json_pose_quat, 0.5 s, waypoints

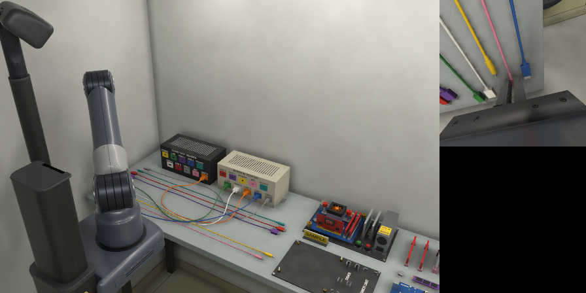R 325 363 814, 0 26 -97, -100 -1 0, 8. Base. Camera -652 -841 1825, 74 47 -48, 54 -84 -1
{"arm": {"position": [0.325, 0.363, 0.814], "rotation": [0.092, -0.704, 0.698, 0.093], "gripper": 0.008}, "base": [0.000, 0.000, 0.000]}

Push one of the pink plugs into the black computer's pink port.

{"arm": {"position": [0.335, 0.350, 0.849], "rotation": [0.098, -0.655, 0.744, 0.086], "gripper": 0.000}}
